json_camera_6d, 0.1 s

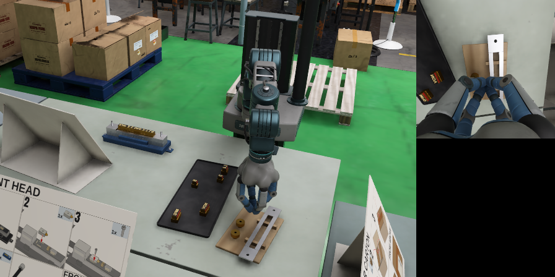R 129 187 1206, -3 86 50, 23 50 -84, 2, tips 0 -10 159, 13 0 159, 0 11 160, -11 0 159. Base. Camera 1703, 4 -86 -50
{"arm": {"position": [0.129, 0.187, 1.206], "rotation": [0.972, -0.090, 0.218, 0.234, 0.495, -0.837], "gripper": 0.002, "thumb": [0.000, -0.010, 0.159], "index": [0.013, 0.000, 0.159], "middle": [0.000, 0.011, 0.160], "ring": [-0.011, 0.000, 0.159]}, "base": [0.000, 0.000, 0.000]}

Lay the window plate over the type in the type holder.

{"arm": {"position": [0.135, 0.201, 1.207], "rotation": [0.967, -0.093, 0.236, 0.251, 0.488, -0.836], "gripper": 0.000, "thumb": [0.000, -0.004, 0.156], "index": [0.008, 0.000, 0.156], "middle": [0.000, 0.004, 0.156], "ring": [-0.004, 0.000, 0.155]}, "base": [0.000, 0.000, 0.000]}
